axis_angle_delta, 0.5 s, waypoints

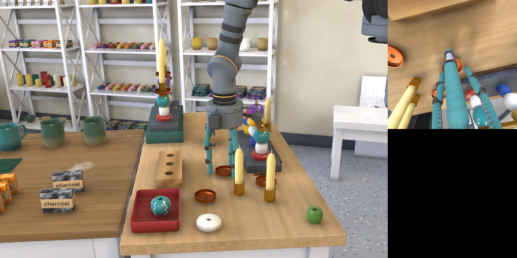R 560 180 16, 0 0 -100, 98 -17 0, 71. Base. Camera -155 914 519, 71 -61 -35, -66 -75 -3

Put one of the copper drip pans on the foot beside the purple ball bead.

position: 0.0 0.0 0.0; gripper: 5.3
base: 0.0 0.0 0.0
